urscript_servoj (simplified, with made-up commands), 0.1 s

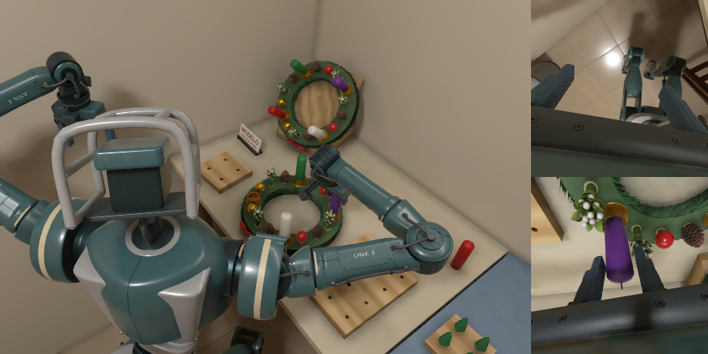R joints 133 74 -121 127 -101 90 84, 410 -358 917, 35 -25 -90, 57 82 -1, 38. L joints -4 125 40 113 -43 102 -137, 302 286 1084, 0 0 -100, 0 -100 0, 110. Torso joints 254. Base. Camera -393 -283 1716, 72 12 -68, 18 -98 2
right: servoj([2.3164, 1.2996, -2.1093, 2.2232, -1.7596, 1.5710, 1.4743])
right: rq_move(166)
left: servoj([-0.0742, 2.1898, 0.7010, 1.9781, -0.7505, 1.7720, -2.3946])
left: rq_move(0)
set_torso([0.254])
set_base([0.000, 0.000, 0.0000])

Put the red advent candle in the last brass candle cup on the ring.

right: servoj([2.3487, 1.2856, -2.0676, 2.1976, -1.7043, 1.6182, 1.4490])
set_base([0.000, 0.000, 0.0001])
